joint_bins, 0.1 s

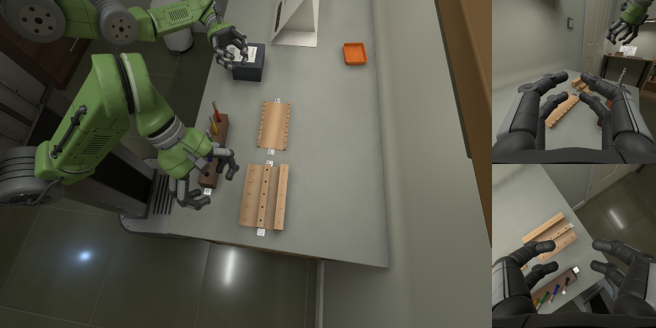R joints -20 -32 71 88 100 141 -99, 467 -167 252, 38 -30 -88, -62 -79 0, 49, tips 18 -33 132, 18 33 132, -18 33 132, -18 -33 132. L joints 45 -15 57 33 135 -132 34, 477 251 190, 49 -87 0, -87 -49 0, 18, tips 18 17 147, 18 -17 147, -18 -17 147, -18 17 146. Torso joints 778. Base. Camera 561 -295 716, -7 37 -93, 100 6 -5

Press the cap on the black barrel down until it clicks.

done
